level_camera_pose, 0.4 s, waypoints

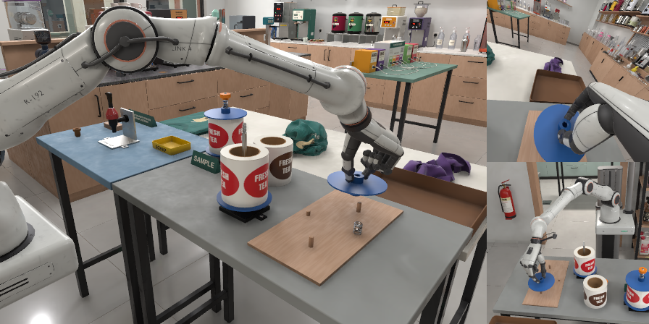R 294 388 856, -8 97 25, 94 -1 34, 10, tips 22 44 176, 22 89 178, 9 62 95, -14 60 84, -31 58 76. Camera 507, 0 38 92, 100 0 0
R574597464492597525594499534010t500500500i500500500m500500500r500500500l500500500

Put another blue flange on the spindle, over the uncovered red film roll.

R558580466490597524591500542000t502520495i503481494m500501498r500500498l500501498
